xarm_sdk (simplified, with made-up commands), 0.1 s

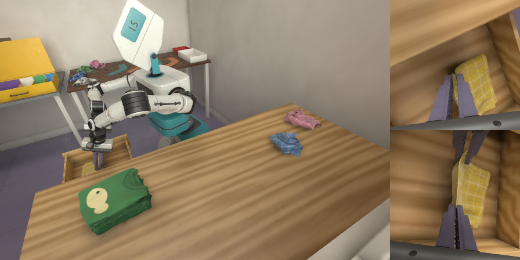R 475 -37 760, 36 25 -90, 92 -24 30, 3. L 508 73 757, 30 -9 -95, 84 -46 30, 10. Base. Camera 507 932 1450, -47 -66 -59, -78 62 -6
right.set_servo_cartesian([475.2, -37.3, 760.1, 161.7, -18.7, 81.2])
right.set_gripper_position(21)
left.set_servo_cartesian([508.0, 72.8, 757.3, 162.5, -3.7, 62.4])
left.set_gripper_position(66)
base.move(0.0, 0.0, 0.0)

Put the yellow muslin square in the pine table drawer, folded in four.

right.set_servo_cartesian([467.7, -34.8, 750.2, 162.8, -18.7, 80.9])
right.set_gripper_position(0)
left.set_servo_cartesian([500.4, 75.3, 747.3, 163.0, -3.5, 62.4])
left.set_gripper_position(35)
